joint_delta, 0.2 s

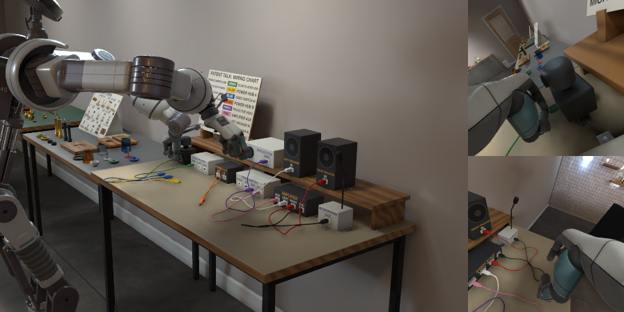R joints 128 77 -126 122 -129 94 -36, 579 -513 1037, 25 0 -97, -1 -100 0, 20, tips 24 30 133, 25 86 135, 9 54 93. L joints 103 26 -124 78 -112 88 -28, 768 271 824, 7 8 -99, 1 -100 -8, 0, tips 22 -48 134, 28 -66 137, 9 -56 78. Torso joints 523. Base. Camera -581 -2102 1571, 57 78 -26, 81 -59 0

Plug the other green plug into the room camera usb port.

R500500500500500500500499t500500500i500500500m500500499 L500500500499500500499501t506474481i505526480m500500501
